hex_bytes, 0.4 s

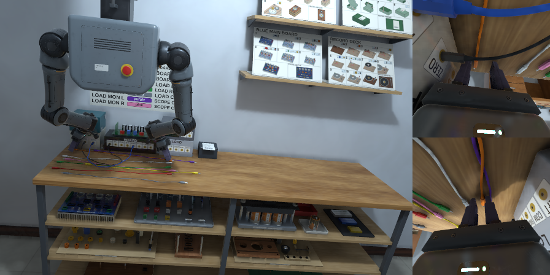R -147 725 1688, 43 90 -1, 2 0 100, 20. L -720 727 1692, -43 90 0, -1 0 -100, 43. Base. Camera 1549, 4 32 95, 99 -11 0

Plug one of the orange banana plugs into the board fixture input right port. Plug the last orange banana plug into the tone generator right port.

8247E9857800800800C968248078468008008008AC800800800
